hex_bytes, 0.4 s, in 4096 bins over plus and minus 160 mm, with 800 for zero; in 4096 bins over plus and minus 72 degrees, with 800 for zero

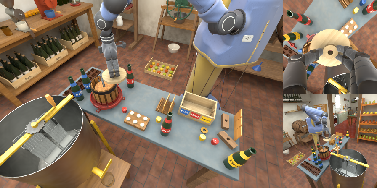R -150 491 605, 1 100 -1, 28 -1 -96, 37, tips 0 -31 176, 15 28 177, -15 28 177. Base. Camera 824, 1 75 66, 100 -1 0

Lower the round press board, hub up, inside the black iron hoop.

4EA4B38C0800800800DA1800800800800800800800800800800800800
